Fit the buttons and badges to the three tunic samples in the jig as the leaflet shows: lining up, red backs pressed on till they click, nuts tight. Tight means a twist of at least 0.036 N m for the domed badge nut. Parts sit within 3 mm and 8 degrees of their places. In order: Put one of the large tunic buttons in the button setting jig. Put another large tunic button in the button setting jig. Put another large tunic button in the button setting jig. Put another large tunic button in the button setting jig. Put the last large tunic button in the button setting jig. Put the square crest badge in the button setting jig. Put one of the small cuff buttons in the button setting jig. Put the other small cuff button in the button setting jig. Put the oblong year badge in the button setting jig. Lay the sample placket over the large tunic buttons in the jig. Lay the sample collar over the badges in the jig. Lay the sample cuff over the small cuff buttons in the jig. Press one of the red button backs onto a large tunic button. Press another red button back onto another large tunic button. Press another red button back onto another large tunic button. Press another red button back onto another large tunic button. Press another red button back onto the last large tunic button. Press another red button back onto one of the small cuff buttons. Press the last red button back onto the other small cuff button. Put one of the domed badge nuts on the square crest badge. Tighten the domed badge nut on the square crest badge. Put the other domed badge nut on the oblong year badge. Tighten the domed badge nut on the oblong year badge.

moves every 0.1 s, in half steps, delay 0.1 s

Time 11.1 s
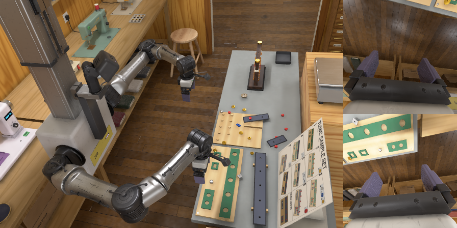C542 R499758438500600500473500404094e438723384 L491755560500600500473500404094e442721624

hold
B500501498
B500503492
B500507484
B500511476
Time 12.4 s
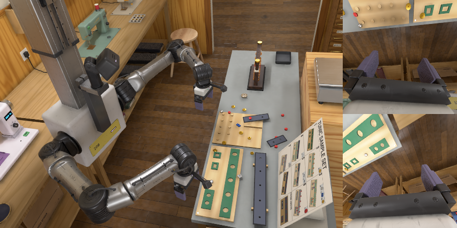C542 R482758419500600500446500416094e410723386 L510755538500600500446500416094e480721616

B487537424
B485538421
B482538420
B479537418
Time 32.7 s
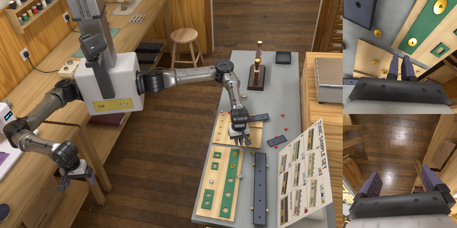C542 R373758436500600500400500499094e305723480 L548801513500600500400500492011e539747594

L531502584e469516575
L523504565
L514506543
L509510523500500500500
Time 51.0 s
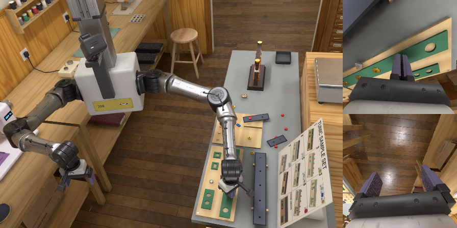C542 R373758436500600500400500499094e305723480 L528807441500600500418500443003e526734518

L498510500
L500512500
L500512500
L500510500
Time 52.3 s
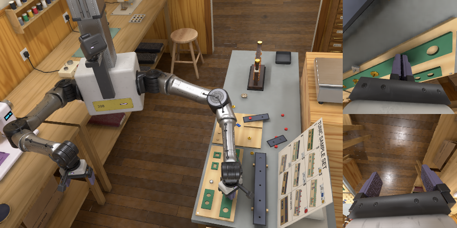C542 R373758436500600500400500499094e305723480 L527810441500600500418500443003e525736518

hold
hold
L500496502
L500484502
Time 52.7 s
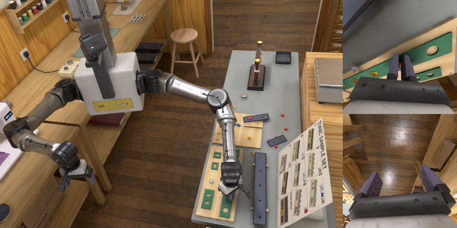C542 R373758436500600500400500499094e305723480 L527810441500600500418500443011e525736518

L501466502
L503452505e507474512
L505456520
L508478543
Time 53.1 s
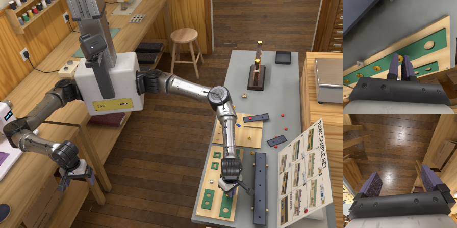C542 R373758436500600500400500499094e305723480 L528804442500600500418500443011e527733520

L513496571
L516500595
L519500608
L520500610
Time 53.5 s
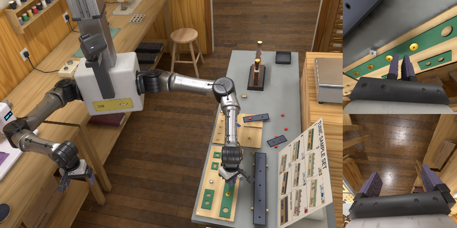C542 R373758436500600500400500499094e305723480 L530801456500600500418500443011e534732534

L520502610
L520502610
L520500610
L522500612e502536618
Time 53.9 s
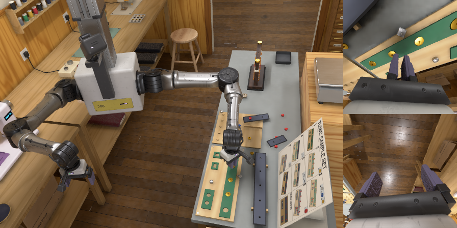C542 R373758436500600500400500499094e305723480 L534801480500600500418500443011e541736560

L522500612e495540620
L518502610e486542616
L520502610e478536616
L520500610e469534608
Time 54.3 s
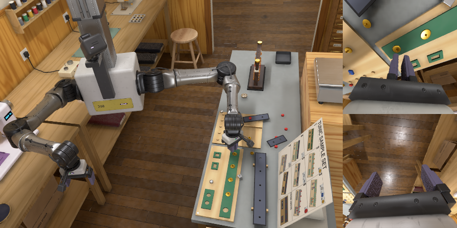C542 R373758436500600500400500499094e305723480 L539801505500600500418500443011e540745586

L520500610e463526610
L520500610e456522602
L520502612e451516599
L520502610e446510596
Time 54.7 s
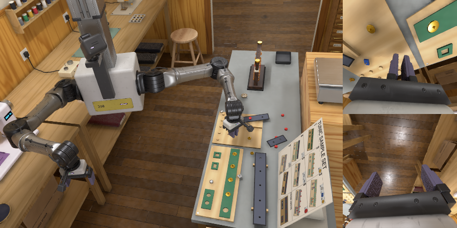C542 R373758436500600500400500499094e305723480 L543801529500600500418500443011e532751610

L520500610e441506590
L520500610e438500584
L520502610e438496575
L520500610e435494572
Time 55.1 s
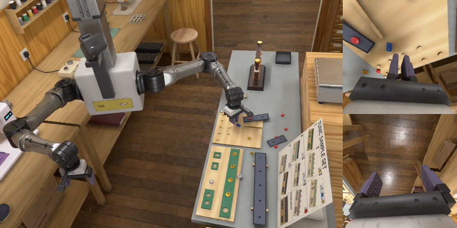C542 R373758436500600500400500499094e305722480 L548801553500600500418500443011e519753630

L517498599e443494556
L514500576e455494542
L510502558e472468528
L509502554e484412525
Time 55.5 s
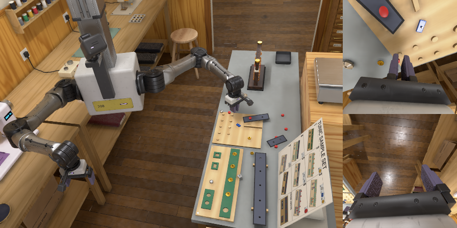C542 R373758436500600500400500499094e305723480 L551801574500600500418500443011e507751642

Re500500500 L512502559e495354511
L513502563e499338494
L511504554e500378484
L506510534e501436486
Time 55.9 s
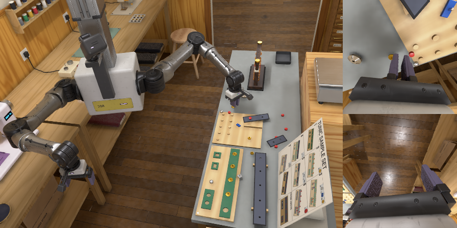C542 R373759436500600500400500499094e305723480 L554802587500600500418500443011e505725645

L502516517e504476491
L501518506e509488490
L500516500e511490488
L500512500e509488490
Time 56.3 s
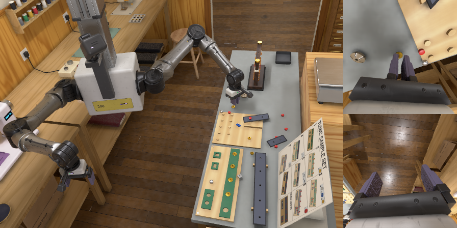C542 R373758436500600500400500499094e305723480 L555804592500600500418500443011e506716642

L500508500e509488488
Le507486489
hold
Le503492495
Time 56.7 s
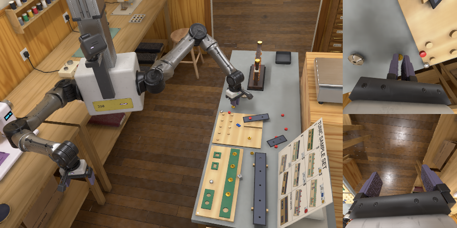C542 R373758436500600500400500499094e305723480 L555806592500600500418500443011e508713640

hold
hold
hold
hold
L500504498e503492495
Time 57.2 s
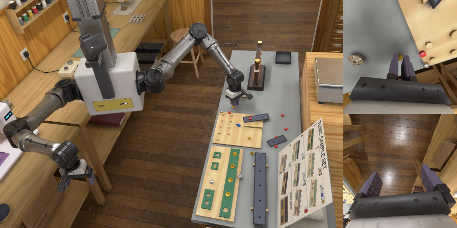C542 R373758436500600500400500499094e305723480 L555806592500600500418500443011e508712639

L502508499e510488486
L502516500e515486479
L502524500e521484474
L500524500e520488476
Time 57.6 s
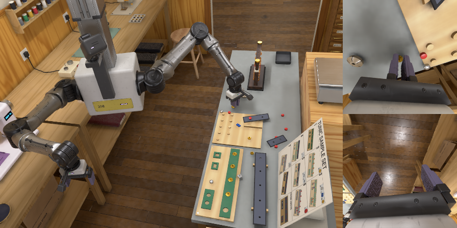C542 R373758436500600500400500499094e305723480 L555808592500600500418500443011e510710636

L500520500e514494483
L500514500e509498490
L500508500
hold
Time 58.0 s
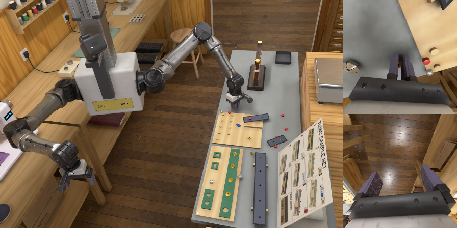C542 R373758436500600500400500499094e305723480 L555813592500600500418500443011e514709632

hold
L500502500500502500489
hold
hold
hold
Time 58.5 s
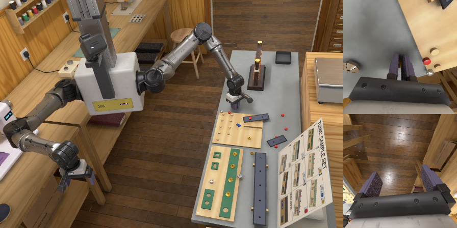C542 R373758436500600500400500499094e305723480 L555813592500600500418500443011e514709632

hold
hold
L498496500
L498484500
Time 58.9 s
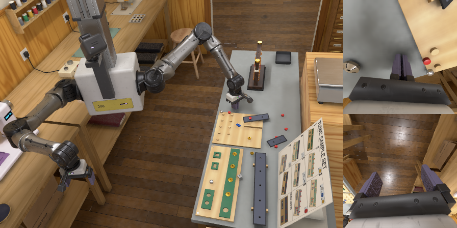C542 R373758436500600500400500499094e305723480 L555813592500600500418500443002e514709632

L500462500
L500438500
L500438492
L496460476
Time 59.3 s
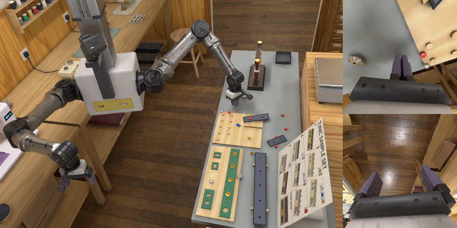C542 R373758436500600500400500499094e305723480 L555805592500600500418500443002e511704633

L491482452
L486496424
L481500403e542502455
L479500392e545508449
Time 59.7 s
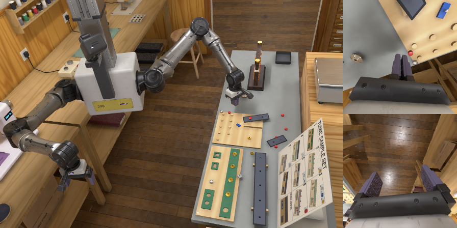C542 R373758436500600500400500499094e305723480 L553799582500600500418500443002e513700629

L480500390
L478500389
L480500390
L480502390
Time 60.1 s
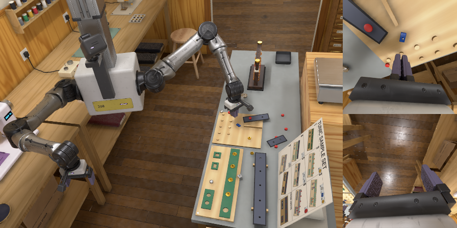C542 R373758436500600500400500499094e305723480 L548799558500600500418500443002e523702617

L478500389e544538437
L478500389e542546436
L478500389
L478500389
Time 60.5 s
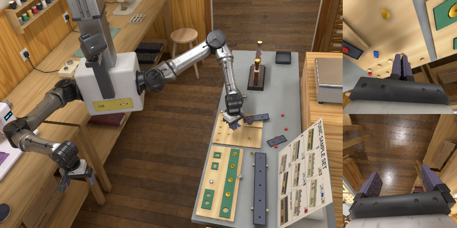C542 R373758436500600500400500499094e305723480 L544799534500600500418500443002e533710602

L480500388
L480500390
L478502389
L478502389
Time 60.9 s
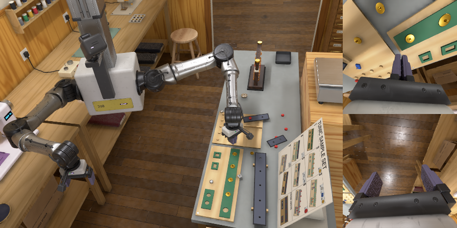C542 R373758436500600500400500499094e305723480 L539799509499600500418500443002e540722585

L478500389
L478500389
L478500389
L478500389
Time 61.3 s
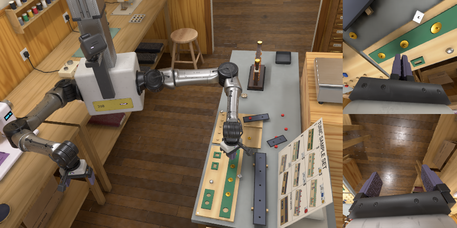C542 R373758436500600500400500499094e305723480 L534799485499600500418500443002e542737565

L480500390e474554395
L480500388
L480498388
L478500389
